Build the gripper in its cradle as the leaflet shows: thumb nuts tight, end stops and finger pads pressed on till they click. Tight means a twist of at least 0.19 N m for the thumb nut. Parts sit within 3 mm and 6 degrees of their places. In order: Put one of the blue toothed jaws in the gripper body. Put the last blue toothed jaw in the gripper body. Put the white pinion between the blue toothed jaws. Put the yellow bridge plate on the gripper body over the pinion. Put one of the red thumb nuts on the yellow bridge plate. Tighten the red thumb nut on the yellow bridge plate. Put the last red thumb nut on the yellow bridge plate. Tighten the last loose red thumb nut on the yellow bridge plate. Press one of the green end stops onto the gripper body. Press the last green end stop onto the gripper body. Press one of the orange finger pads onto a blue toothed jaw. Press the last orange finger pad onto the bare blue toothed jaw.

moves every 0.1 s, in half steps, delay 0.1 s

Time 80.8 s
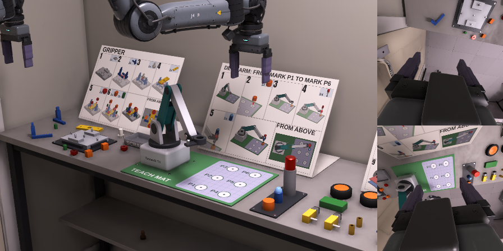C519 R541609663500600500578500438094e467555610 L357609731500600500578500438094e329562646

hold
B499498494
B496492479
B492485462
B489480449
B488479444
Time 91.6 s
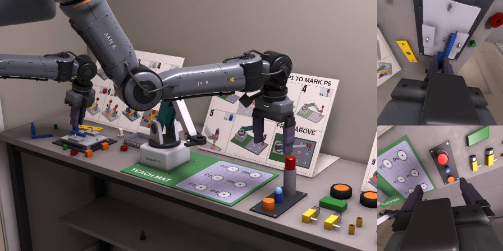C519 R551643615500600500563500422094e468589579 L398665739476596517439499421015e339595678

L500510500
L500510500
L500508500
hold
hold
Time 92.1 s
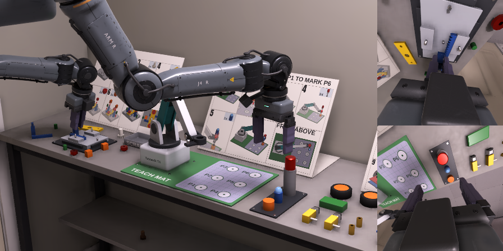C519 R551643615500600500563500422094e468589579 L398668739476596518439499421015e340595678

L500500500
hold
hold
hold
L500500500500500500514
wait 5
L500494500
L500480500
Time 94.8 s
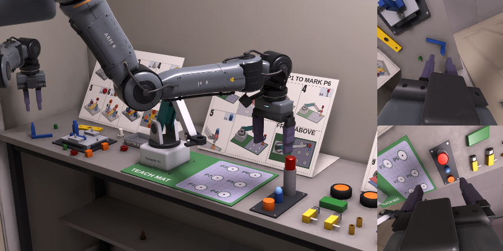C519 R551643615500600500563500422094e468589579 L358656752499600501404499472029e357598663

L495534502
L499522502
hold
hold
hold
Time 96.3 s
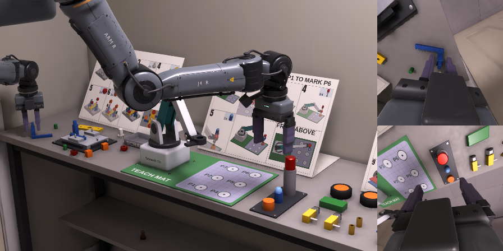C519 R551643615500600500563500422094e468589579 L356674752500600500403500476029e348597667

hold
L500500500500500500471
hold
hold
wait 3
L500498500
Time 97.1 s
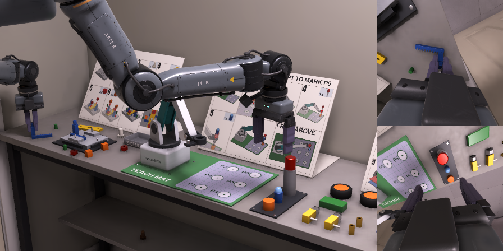C519 R551643615500600500563500422094e468589579 L356674752500600500403500476013e348597667

L503484499500496500500
L511470496500490500500
L529466488500472500500
L545468480500450500500
L559468473499434502500
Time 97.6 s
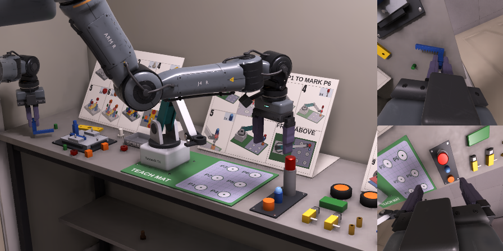C519 R551643615500600500563500422094e468589579 L359669751500600500406501466013e351598664

L565466469497426501500
L567466470500422500500
L569466471500422500500
L570464469500422500500
L570464469500422500500
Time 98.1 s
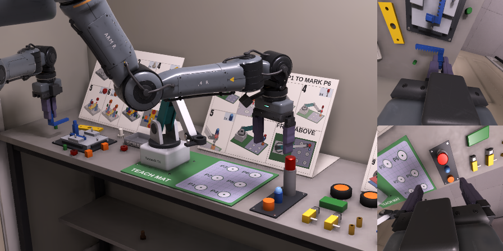C519 R551643615500600500563500422094e468589579 L377659743500600500450500413013e354598656

L570466469498420499500
L569466471498420499500e482500516
L569464471500422500500
L567466470500422500500
L567476470498422499500
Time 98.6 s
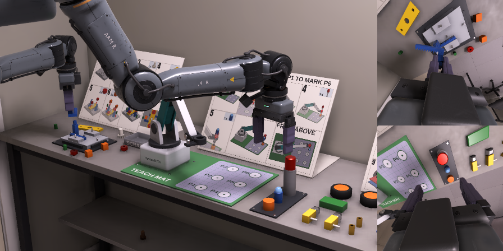C519 R551643615500600500563500422094e468589579 L395650736500600500516500401013e349598658

L566492472498426499500
L553526477500440500500
L538558482500456500500
L523572488501474498500
L511570494501488498500
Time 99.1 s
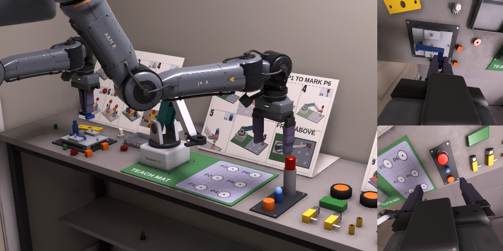C519 R551643615500600500563500422094e468589579 L411651728499600500573500431013e352598664

L503554499
L499532502
L499514502
hold
hold
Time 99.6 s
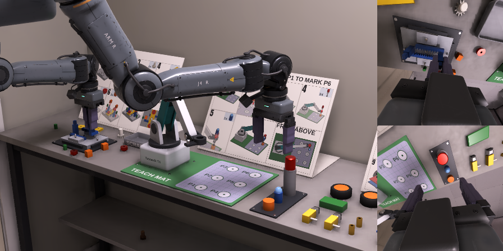C519 R551643615500600500563500422094e468589579 L413665727500600500579500438013e358598659

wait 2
L500502500
L499504497
L499506497
L498510499
L500510500
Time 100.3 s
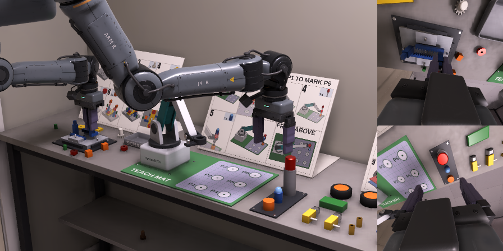C519 R551643615500600500563500422094e468589579 L413666727500600500578500438013e358598659

L502510501
L501510503
L499510502
L500508500
hold
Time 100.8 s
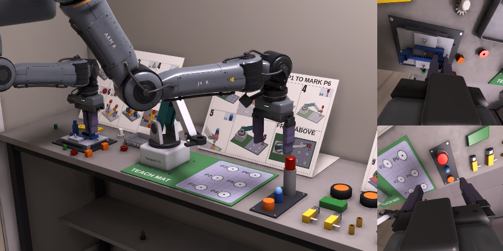C519 R551643615500600500563500422094e468589579 L413669727500600500578500438013e360598658

hold
L501502498500500500517
hold
hold
hold
hold
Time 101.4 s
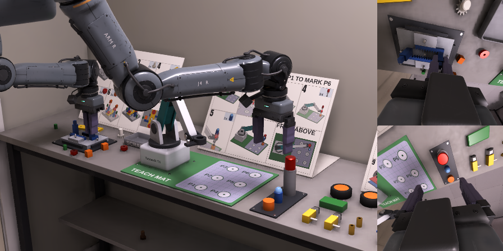C519 R551643615500600500563500422094e468589579 L413669727500600500578500438013e360598658

hold
L500496500
L499484502
L499470502
L505446504500502500500
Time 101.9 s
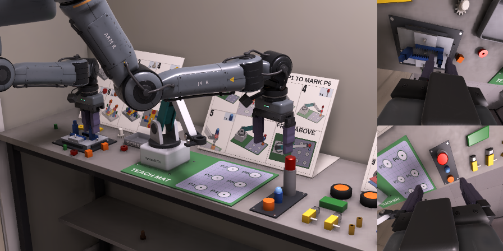C519 R551643615500600500563500422094e468589579 L413667727500600500578500438030e359598658

L512430512500506500500
L528440525500512500500
L545466537499518502500
L562500548499526502500
L570528556498530499500
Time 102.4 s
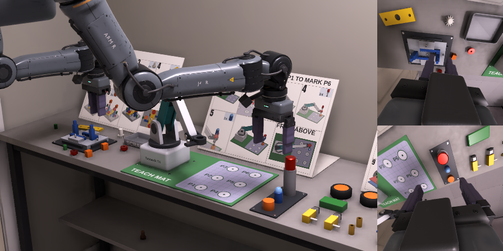C519 R551643615500600500563500422094e468589579 L421654733499600500571501429030e359598668

L566538554499528497500
L556540546501524498500
L536544528502516501500
L519546512500508500500
L506538502
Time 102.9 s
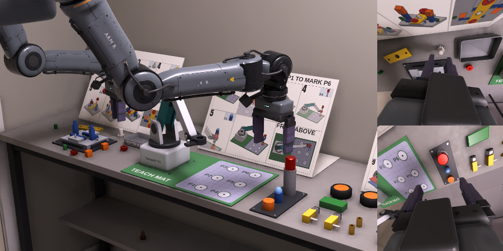C519 R551643615500600500563500422094e468589579 L435664745499600500555500416030e377593678

L500524500
L500512500
L500504500
hold
hold
hold
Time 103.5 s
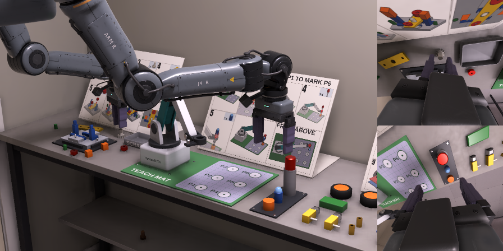C519 R551643615500600500563500422094e468589579 L435670745500600500554500416030e380592679

L500516500
L500532500
L500534500
L502528501503502499500
L502516501
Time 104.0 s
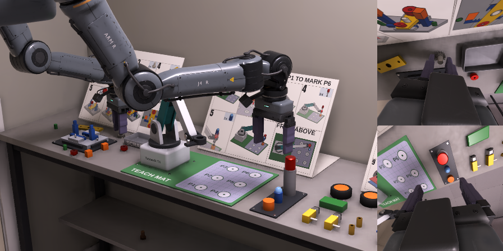C519 R551643615500600500563500422094e468589579 L435676745500600500554500416030e381591680

L501504498500500500500
hold
L500500500
L498500499500500500470
hold
L500500500
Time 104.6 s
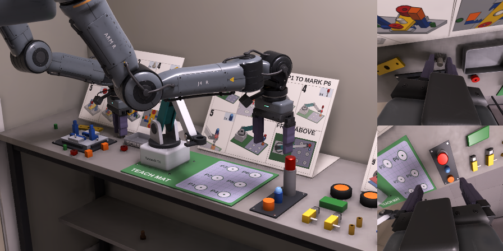C519 R551643615500600500563500422094e468589579 L436677745500600500553500416030e382591680

hold
hold
hold
hold
hold
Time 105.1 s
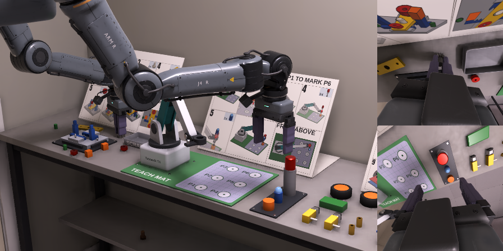C519 R551643615500600500563500422094e468589579 L435677745500600500553500416013e382591680

L500498500
L496484498500502500500
L489468495500504500500
L462460486500514500500
L434458476500526500500
L411462468500536500500
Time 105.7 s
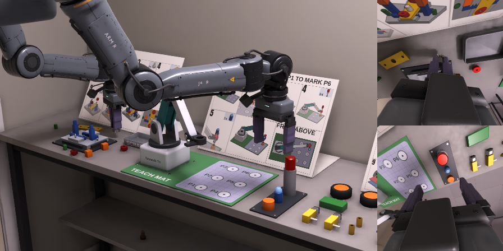C519 R551642615500600500563500422094e468589579 L430670743500600501547500412013e376594676

L402468465500542500500
L410474466499538502500
L427482473499530502500
L451502483498522499500
L470522489498514499500
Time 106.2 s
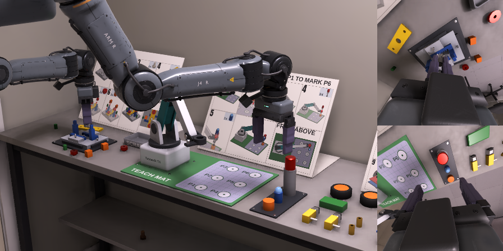C519 R551643615500600500563500422094e468589579 L407662735500600501516501401013e356598662

L487528494
L494524498
L500514500
hold
hold
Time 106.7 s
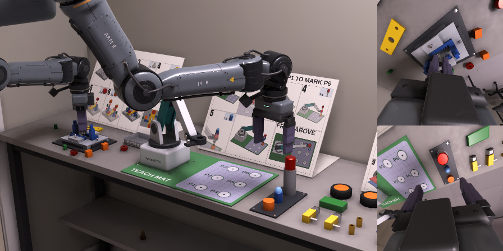C519 R551643615500600500563500422094e468589579 L405668734500600500512500401013e356598659

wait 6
L500500500500502500500
L500504500502506501500
L500508500
L500510500500502500500
L502508501
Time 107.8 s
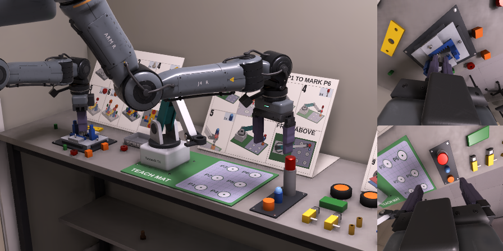C519 R551643615500600500563500422094e468589579 L405669734500600501509501400013e355598659

L500510500
L500510500
L498514499
L500508500
L500504500
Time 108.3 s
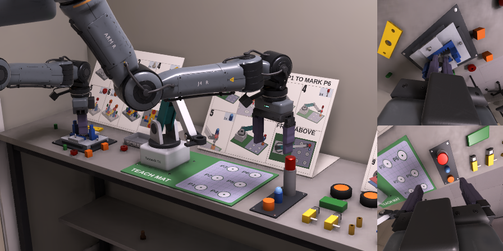C519 R551643615500600500563500422094e468589579 L405672734500600500509500400013e356598660

hold
hold
L500502500500500500532
hold
hold
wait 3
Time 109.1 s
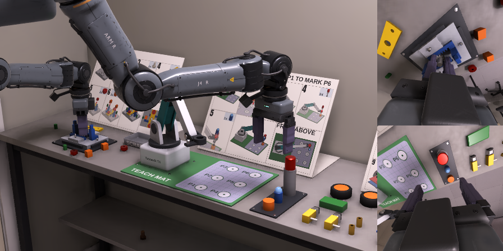C519 R551643615500600500563500422094e468589579 L405672734500600500509500400028e356598660

hold
hold
L500490500
L500476500
L498452504500502500500
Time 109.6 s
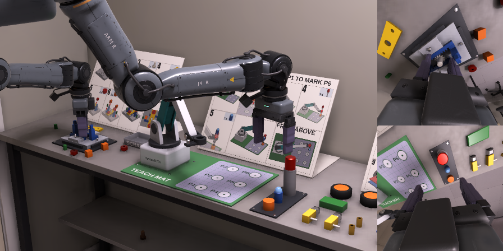C519 R551643615500600500563500422094e468589579 L405671734500600501509500400045e356598660

L499424508500504500500
L496412524500508500500
L492420544499518502500
L488446569499528502500
L485482591500536500500
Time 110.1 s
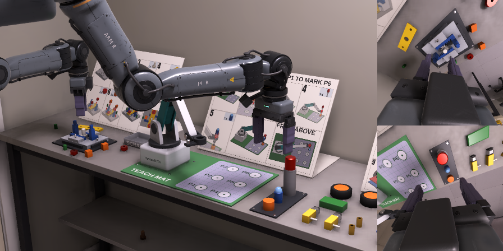C519 R551643614500600500563500422094e468589579 L404653739500600501501501400045e356598662

L482510603500540500500
L482528603500542500500
L483548591500538500500
L487570571500528500500
L492578544500518500500e504482552
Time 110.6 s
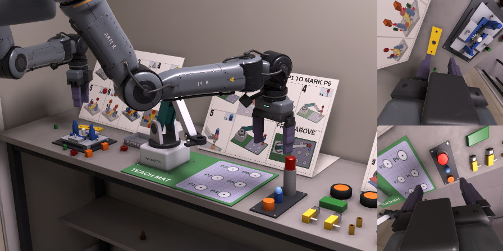C519 R551643615500600500563500422094e468589579 L400654763500600500468500405045e364595682

L496572520
L498558504502502501500
L498538499
L497520501
L500508500
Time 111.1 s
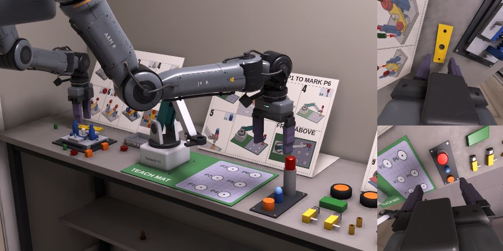C519 R551643615500600500563500422094e468589579 L398673771500600499457499410045e365591692

hold
hold
hold
hold
L501514498
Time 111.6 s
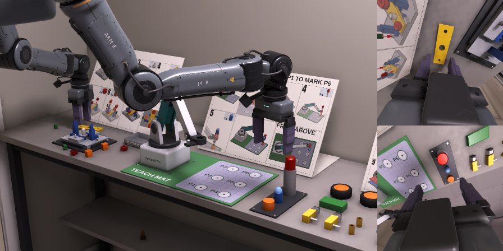C519 R551643615500600500563500422094e468589579 L398674771500600500457500410045e365591692

L503528499501500498500
L503528499
L500522500
L500512500
hold
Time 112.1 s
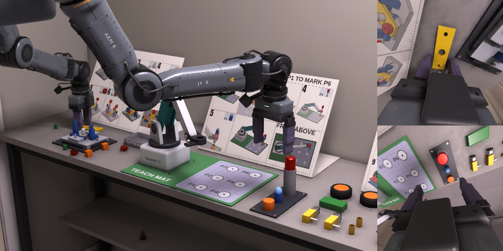C519 R551643615500600500563500422094e468589579 L398680771500600500457500410045e365590694

hold
L500486500
L500472500
L497460501
L497452501
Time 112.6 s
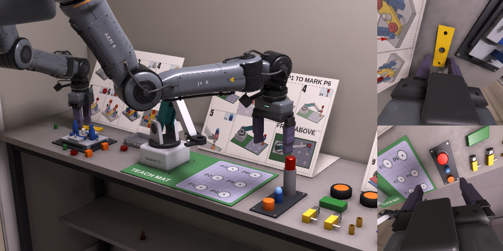C519 R551643615500600500563500422094e468589579 L398677771500600500458501409045e365591692

L497462501
L497480501
L500502500
L500520500
L500524500
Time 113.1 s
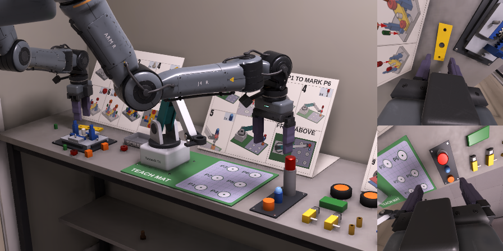C519 R551643615500600500563500422094e468589579 L398671771500600500457500410045e364592690

L500520500
hold
L500504500
hold
hold
hold
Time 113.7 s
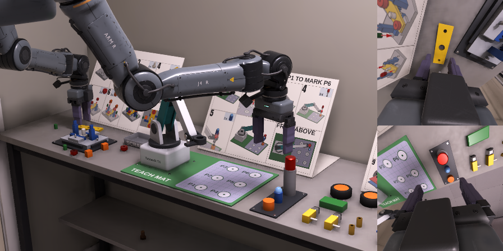C519 R551643615500600500563500422094e468589579 L398674771500600500457500410045e364591692

L502514501499500502500
L504526502
L504526502
L500522500
L498512499
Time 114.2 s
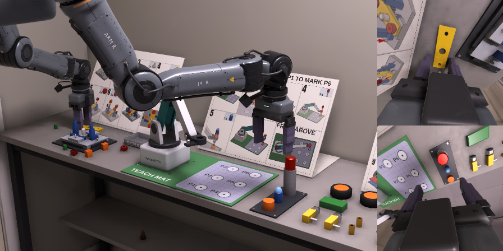C519 R551643615500600500563500422094e468589579 L399679771500600500457500410045e365590694

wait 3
L500500500500500500460
L500500500500500500460
L500500500500500500460
hold
hold
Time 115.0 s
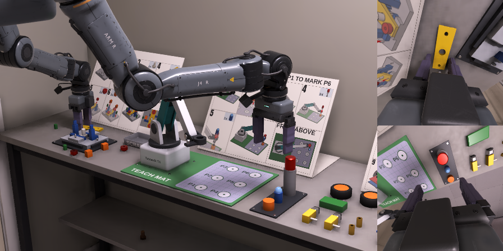C519 R551643615500600500563500422094e468589579 L398680771500600500457500410038e365590695

L500500500500500500468
hold
hold
L500492500
L501478498500498500500
L502464486500488500500
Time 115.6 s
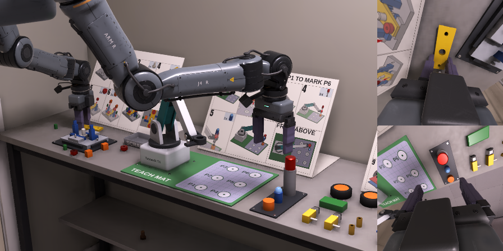C519 R551643615500600500563500422094e468589579 L398678771500600500458500409031e365590694

L503454468500472500500
L504452450500456500500
L504452434498440499500
L506454426498434499500
L504456424499432502500
